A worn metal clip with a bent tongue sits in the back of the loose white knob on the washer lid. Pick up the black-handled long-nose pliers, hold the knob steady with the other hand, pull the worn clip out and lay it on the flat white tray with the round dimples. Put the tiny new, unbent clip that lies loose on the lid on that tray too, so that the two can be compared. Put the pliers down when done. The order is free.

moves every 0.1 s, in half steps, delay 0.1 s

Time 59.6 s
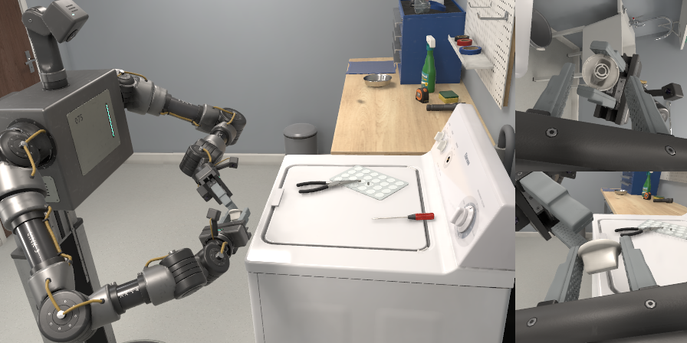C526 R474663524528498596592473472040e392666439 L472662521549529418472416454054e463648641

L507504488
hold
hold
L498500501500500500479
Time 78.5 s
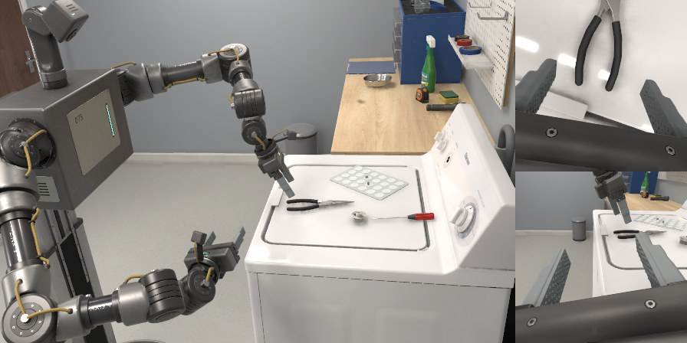C526 R468663502528498596592473472071e382659428 L510675582544590497495499400090e474587639

L486430503e484430499
L487444502e486446498
L491460500e487454495
L494472501e488464495
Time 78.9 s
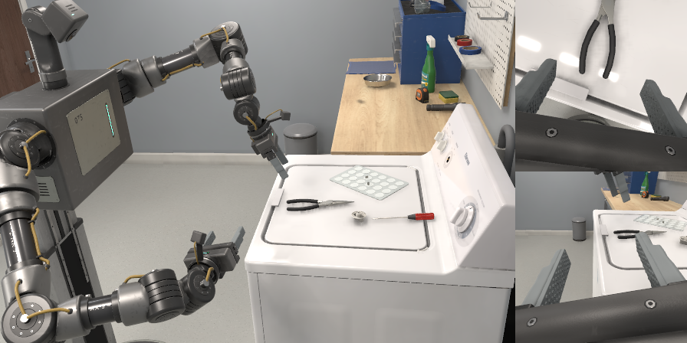C526 R468663502528498596592473472071e382659428 L507662582544590498496500400090e471574639

L497486499
hold
hold
L500500500
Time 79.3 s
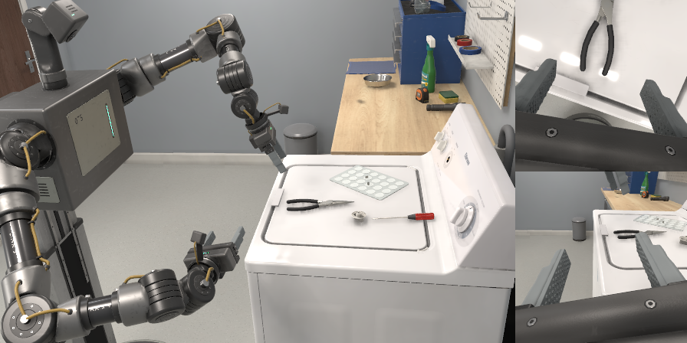C526 R468663502528498596592473472071e382659428 L506659582544590498495500400090e470572638

hold
hold
hold
hold
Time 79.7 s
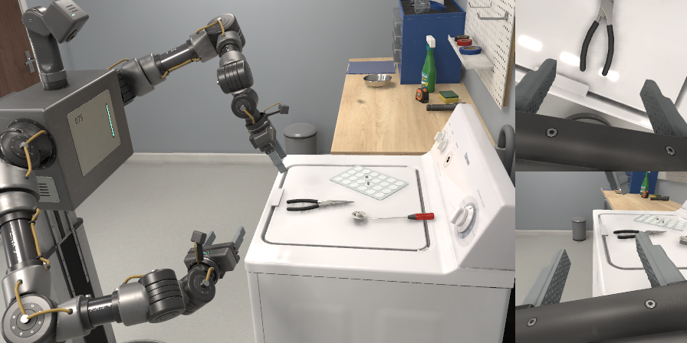C526 R468663502528498596592473472071e382659428 L506659582544590498495500400090e470572638

hold
hold
hold
hold
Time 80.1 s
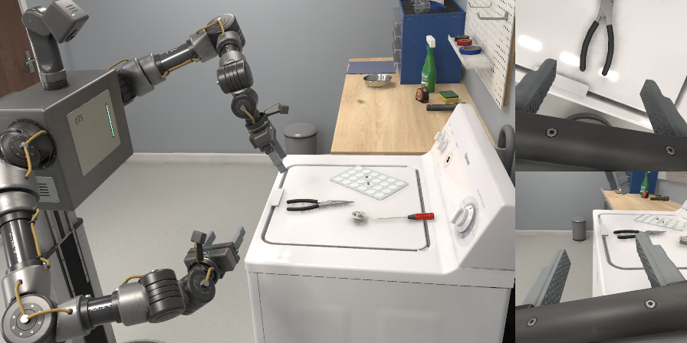C526 R468663502528498596592473472071e382659428 L506659582544590498495500400090e470572638

done
